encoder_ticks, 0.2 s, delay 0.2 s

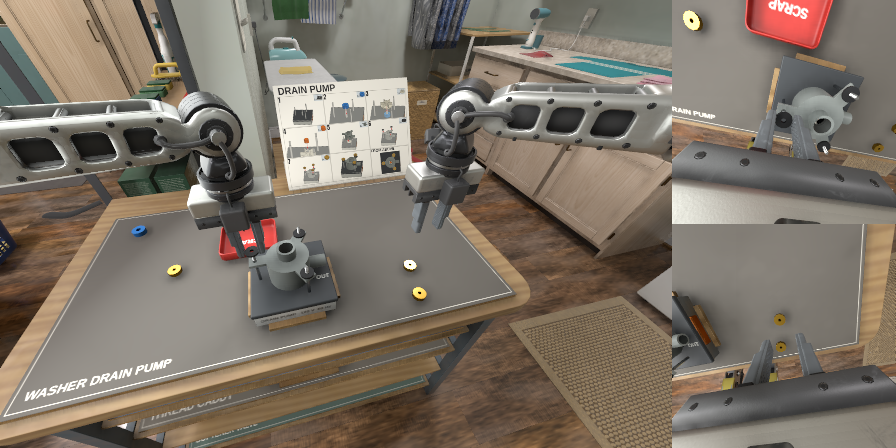R joints 103 53 -105 103 -83 84 -136, 447 -248 144, 0 0 -100, 7 -100 0, 33. L joints 98 26 -98 96 -84 85 -107, 445 75 143, 0 0 -100, 8 -100 0, 23. Torso joints 367. Base. Camera 122 -15 466, 73 -13 -67, -18 -98 0
3222,2653,854,3215,1100,3001,499,33,3160,2348,934,3142,1096,3011,835,23,367,0,0,2048

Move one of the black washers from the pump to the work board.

3222,2652,854,3215,1100,3001,499,33,3169,2349,942,3141,1105,3023,833,18,367,0,0,2048
